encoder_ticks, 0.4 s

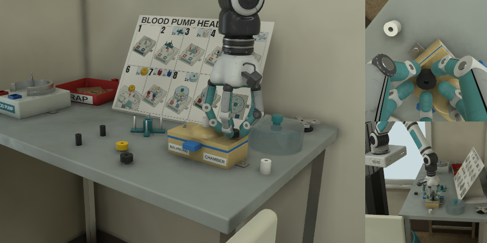R joints 24 41 97 0 41 -122, 574 -225 77, 0 0 -100, -15 99 0, 33, tips 0 -25 146, 23 -8 147, 14 20 146, -14 20 146, -23 -8 147. Torso joints 737. Base. Camera 2 -778 337, 59 75 -30, 79 -62 2
2319,2514,3156,2050,2520,657,33,0,-25,146,23,-8,147,14,20,146,-14,20,146,-23,-8,147,737,0,0,2048

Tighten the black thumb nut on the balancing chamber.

2318,2522,3155,2045,2512,421,26,0,-21,146,19,-7,147,12,16,146,-12,17,146,-19,-6,147,737,0,0,2048
